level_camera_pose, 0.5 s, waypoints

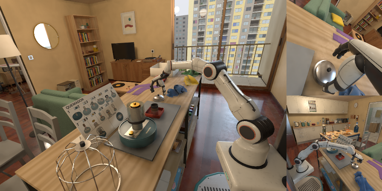R 99 526 1256, 1 100 0, -73 0 69, 113, tips 21 -1 176, 34 132 178, 9 134 178, -14 57 94, -31 56 85. Camera 1426, -3 40 92, 100 8 0
R525632564501600500427500569113t500500500i500500500m500500500r500500500l500500500

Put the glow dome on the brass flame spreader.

R525643564501600500427500569092t500510500i500486500m500490500
